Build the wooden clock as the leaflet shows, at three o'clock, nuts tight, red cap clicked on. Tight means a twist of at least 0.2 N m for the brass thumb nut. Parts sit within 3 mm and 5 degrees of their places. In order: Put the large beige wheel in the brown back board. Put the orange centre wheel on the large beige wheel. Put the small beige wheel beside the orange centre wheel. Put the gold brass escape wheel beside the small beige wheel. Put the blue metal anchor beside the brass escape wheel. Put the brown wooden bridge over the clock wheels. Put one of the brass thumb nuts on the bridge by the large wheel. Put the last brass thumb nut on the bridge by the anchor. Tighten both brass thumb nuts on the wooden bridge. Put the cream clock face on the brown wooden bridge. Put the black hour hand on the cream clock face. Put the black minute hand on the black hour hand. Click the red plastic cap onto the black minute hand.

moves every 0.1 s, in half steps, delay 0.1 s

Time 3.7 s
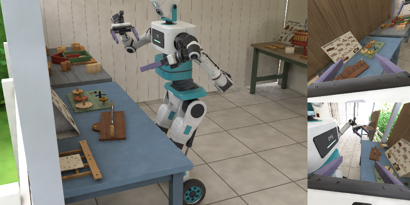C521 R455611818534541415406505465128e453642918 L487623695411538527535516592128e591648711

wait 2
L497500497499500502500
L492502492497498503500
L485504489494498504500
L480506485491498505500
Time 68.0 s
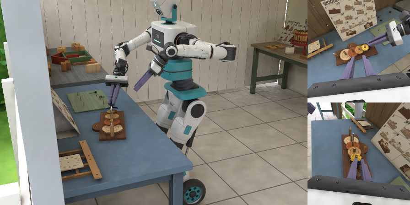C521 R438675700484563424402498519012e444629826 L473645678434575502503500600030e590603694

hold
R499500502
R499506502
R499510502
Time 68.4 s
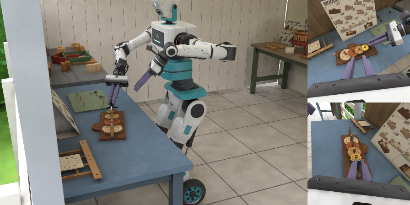C521 R438675700483563424402498520012e444629826 L473645678434575502503500600030e590603694

R499514502
R499520502
R498524504
R500500500500500500500
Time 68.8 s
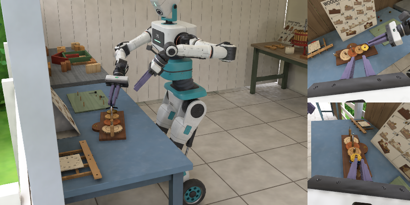C521 R438675700483562424402498520012e444629826 L473645679434575502503500600030e590603694

R499500502
hold
hold
hold
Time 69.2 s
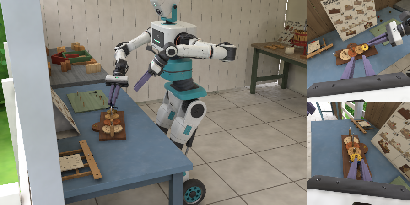C521 R438675700483562424402498520012e444630826 L473645678434575502503500600030e590603694

hold
R498500504501502498500
R498498504
hold
R499498502502502501500
hold
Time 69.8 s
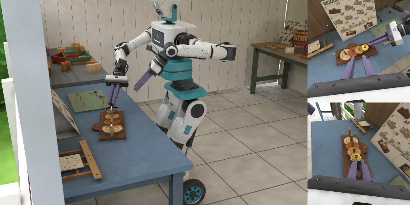C521 R438675700483563424402499520012e444630826 L473645678434575502503500600030e590603694

R499502502502502501500
R499508502
R499512502
R499518502
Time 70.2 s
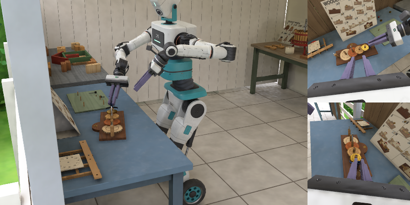C521 R438675700482563424402498522012e444630826 L473645679434575502503500600030e590603694

R498522504
R500500500500500500500
R499500502
hold
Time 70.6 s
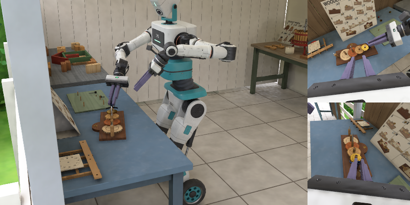C521 R438675700482563424402498521012e444630826 L473645678434575502503500600030e590603694

hold
hold
R499502502501500498500
R498502504
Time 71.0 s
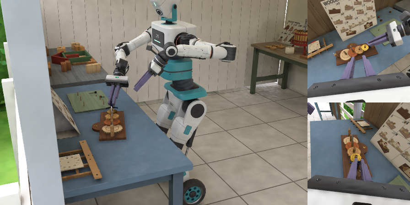C521 R438675700482563424402498521012e444630826 L473645678434575502503500600030e590603694

R495502507503502499500 B500500502
R492502508 L503500499 B500500505
R492502508500502500500 L511500496500498500500 B500500509
R492502509500504500500 L514500493500496500500 B500500512
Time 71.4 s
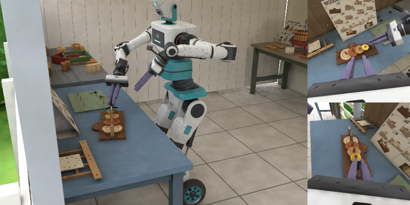C521 R438675700483564425402499521012e443629826 L475645678434575501502500600030e593603695

R489500510 L516500494 B500500515
R489500510498502499500 L516500494500498500500 B500500518
R483500514498504499500 L513500495500498500500 B500500520
R479500517498506499500 L511500496500498500500 B500500521
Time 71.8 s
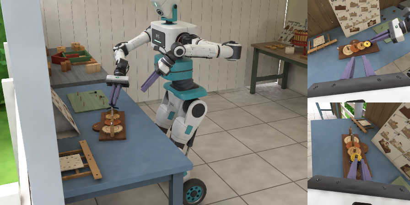C521 R440675699484564425402498520012e441630824 L485645674434575496495500600030e602603700

R476500520498506499500 L508502497500498500500 B500500522
R474498519499506497500 L505502498 B500500521
R471498522499508497500 B500500520
R470498524498508499500 L497500501 B500500519
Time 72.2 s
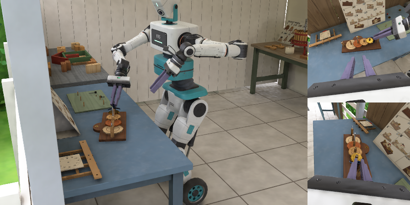C521 R442675697485564425402499519012e437631822 L496645670435575491487500599030e610603706

R473500523500506500500 L495500502 B500500517
R473500521500506500500 L490500502500502500500 B500500513
R474500519500506500500 L488500502 B500500510
R477500518500506500500 L486500503500504500500 B500500506
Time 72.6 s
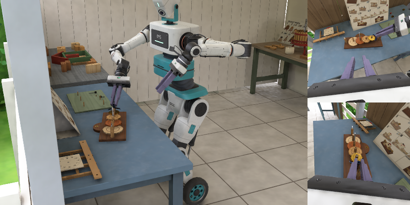C521 R442675698485563424402499519012e434632822 L502645669435575489483500599030e614603708

R478500517 L485500504
R481500514500504500500 L482500505500502500500
R484502511 L485500504500502500500
R491502507
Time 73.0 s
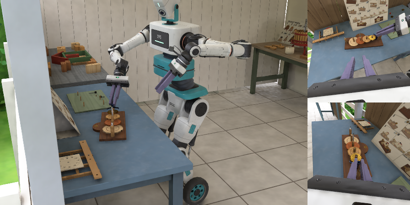C521 R439675700483563424402500521012e433632824 L500645670435575490485500599030e612603706

L498500499
hold
hold
hold
R500500500503500499507
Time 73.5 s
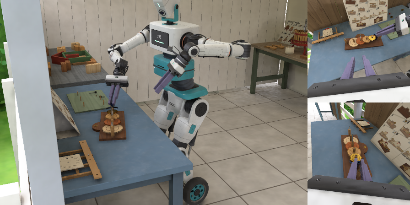C521 R438675700483563424402500521012e433632825 L499645669435575490485500599030e612603706

R500500500507500499500
R500500500512500498500
R499502502519500497500
R498502499526500496500
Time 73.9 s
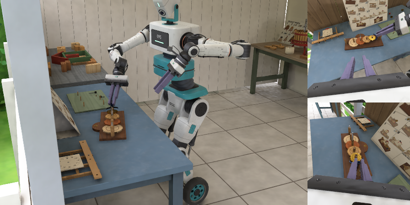C521 R438675700485570430402500521013e434628821 L499645670435575490485500599030e612603706

R498502499528500495507
R499502502528500495500
R499502502528502495500
R498504499526502496500
